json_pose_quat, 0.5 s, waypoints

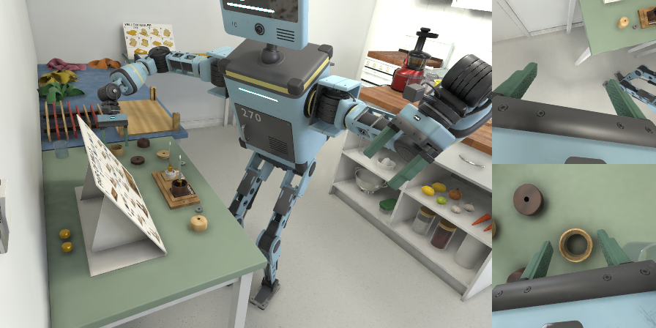R 447 -468 44, 23 43 -87, 87 -49 -1, 71. L 497 527 389, 33 -39 -86, -76 -65 0, 110. Base. Camera 1127 622 678, -73 -48 -49, -60 80 11
{"right": {"position": [0.447, -0.468, 0.044], "rotation": [0.133, -0.835, -0.489, -0.215], "gripper": 0.071}, "left": {"position": [0.497, 0.527, 0.389], "rotation": [0.112, 0.876, -0.405, 0.238], "gripper": 0.110}, "base": [0.000, 0.000, 0.000]}

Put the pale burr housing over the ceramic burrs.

{"right": {"position": [0.447, -0.468, 0.018], "rotation": [0.132, -0.835, -0.489, -0.216]}}
